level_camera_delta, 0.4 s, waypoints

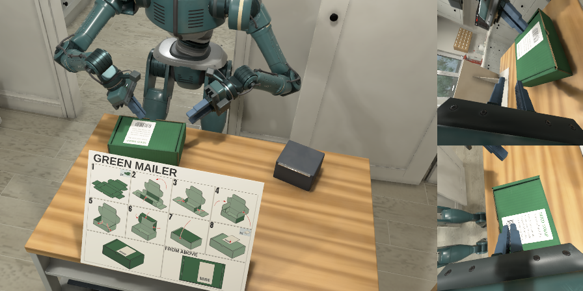R -195 900 1049, 52 85 -6, -11 0 -99, 4. L -33 872 1010, -77 36 -53, 21 92 32, 23. Base. Camera 1895, 4 70 71, 100 -5 0

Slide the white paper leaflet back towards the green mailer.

R419456509500500500553 L525497411552485535513 B500500500
